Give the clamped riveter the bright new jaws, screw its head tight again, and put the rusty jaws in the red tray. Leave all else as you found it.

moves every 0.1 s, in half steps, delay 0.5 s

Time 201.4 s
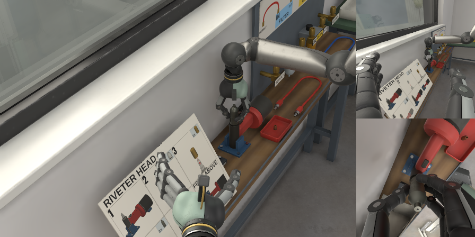C539 R527749554500600500599500486023t500482644i523509643m500523647r477508643e601686521 L495665407502507600598521497126t500576645i523426647m500426647r477426647e570660316

R506498497500612500500t500515494i500502501m500484495r500502501
R504498496500610500500t500514495i500502501m500485496r500502501
R503498497500610500500i500502501r500502501
R503498497500610500500t500513495m500486496r500502501
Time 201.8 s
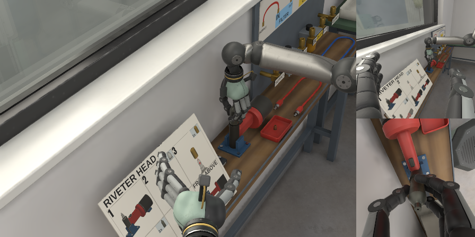C539 R527749555500600500558500418023t500482644i523508643m500523647r477507642e604690516 L496665407502507600598521497126t500576645i523426647m500426647r477426647e570660316

R503498497500610500500i500502501
R501498499500610500500t500511496r500502500
R500498500500610500500i500502500m500487496r500502500
R500498500501610501500t500510496
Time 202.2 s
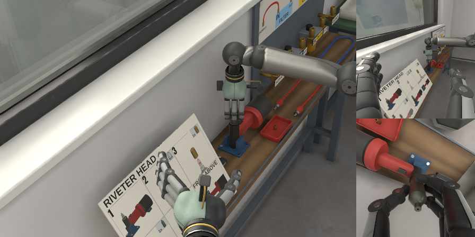C539 R528749555500600500479500402023t500481644i523510644m500522647r477509644e607692514 L496665407502507600598521496126t500576645i523426647m500426647r477426647e570660316

R500498500501612501500
R500498500500612500500t500512496
R500498503500610500500t500514495i500499500m500486496r500499500
R500498503500610500500t500515494i500498499m500485495r500498499e476486506
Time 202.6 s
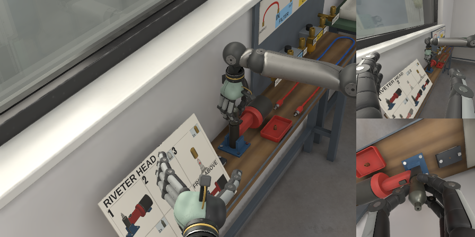C539 R528749554500600499414500449023t500481644i523511645m500523647r477511644e608692513 L496665407502507600598521497126t500576645i523426647m500426647r477426647e570660316

R501498504500610500500t500516494i500497499m500484495r500497499
R501498504500610500500
R501498504500604500500t500512496i500499500m500488497r500499500
R503498506501570499500t500504499i500501500m500496499r500501500
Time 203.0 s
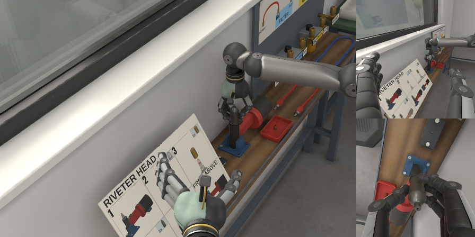C539 R528749554500600500404500529024t500481645i523512644m500522647r477512644e607692513 L496665407502507600598521497126t500576645i523426647m500426647r477426647e570660316

R503498506501522499500t500499500m500501500
R503498506501464501500i500502501r500502501
R504500504501416501500t500500499i500502501m500501500r500502501
R504500504500394500500t500500499i500503500m500502500r500503500
